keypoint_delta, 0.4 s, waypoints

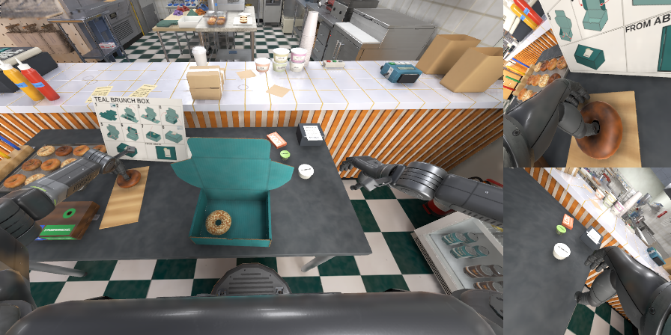R 351 498 351, -3 99 17, -18 -17 97, 60, tips 15 10 124, 21 84 126, 4 84 125, -12 85 122, -27 87 109. L -589 631 465, -1 100 1, 68 2 -73, 54, tips 15 -12 124, 21 -81 125, 4 -81 125, -13 -82 121, -27 -84 109. Base. Head -1 51. Camera 655, 0 78 62, 100 0 0

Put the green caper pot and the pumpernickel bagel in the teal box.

R500500499502501497498499505t500501500i500500500m500501500r500500499 L499499499499500500499499500t500500500i500500500r500501500l500501500 B499500500 E501500
